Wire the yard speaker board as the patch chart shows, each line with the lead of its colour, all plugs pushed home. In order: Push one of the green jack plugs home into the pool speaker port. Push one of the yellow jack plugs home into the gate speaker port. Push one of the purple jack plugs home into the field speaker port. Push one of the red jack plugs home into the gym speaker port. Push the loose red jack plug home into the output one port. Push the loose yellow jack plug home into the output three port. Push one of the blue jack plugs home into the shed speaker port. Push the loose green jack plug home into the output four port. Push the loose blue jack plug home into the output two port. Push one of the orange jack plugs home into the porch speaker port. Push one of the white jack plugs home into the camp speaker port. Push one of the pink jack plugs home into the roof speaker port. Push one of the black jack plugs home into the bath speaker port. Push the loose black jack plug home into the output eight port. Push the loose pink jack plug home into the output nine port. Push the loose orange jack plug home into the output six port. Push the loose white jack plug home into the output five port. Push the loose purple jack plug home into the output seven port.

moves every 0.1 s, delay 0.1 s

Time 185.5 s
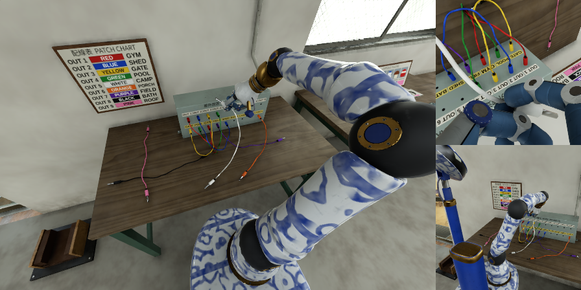C549 R515600385448581529430441540014t500528601i508500630m492500630e559538288

R528535526498517495500
R527536524497517495500
R525537523497516495500
R522539522497515496500
R520540521497514496500
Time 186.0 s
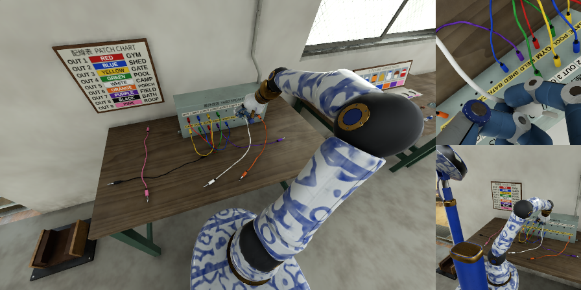C549 R530621398465586536441450563014t500528601i508500630m492500630e560542300

R518541519497513496500
R517542518498512497500
R516543517498511498500
R515543517497511498500
R514543517497511497500
